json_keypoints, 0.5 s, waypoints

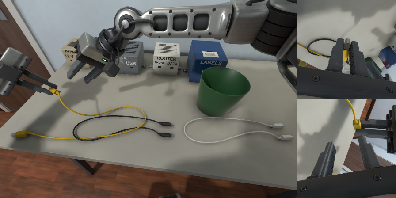R 459 132 941, 5 76 -64, -36 61 70, 40. L 463 232 904, 9 -60 -79, 66 -56 50, 12. Base. Head -9 47. Camera 118 -13 1187, 67 -11 -74, -16 -99 0
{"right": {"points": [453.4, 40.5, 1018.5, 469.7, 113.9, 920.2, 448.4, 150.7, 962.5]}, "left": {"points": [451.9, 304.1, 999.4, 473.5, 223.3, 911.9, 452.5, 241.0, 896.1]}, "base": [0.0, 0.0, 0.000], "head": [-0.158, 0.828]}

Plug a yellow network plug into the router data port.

{"right": {"points": [453.5, 40.5, 1018.3, 469.9, 113.8, 920.1, 448.5, 150.7, 962.4]}, "left": {"points": [463.8, 275.3, 1001.7, 482.0, 183.1, 926.4, 474.9, 195.4, 912.3]}, "base": [0.1, 0.0, 0.000], "head": [-0.157, 0.826]}
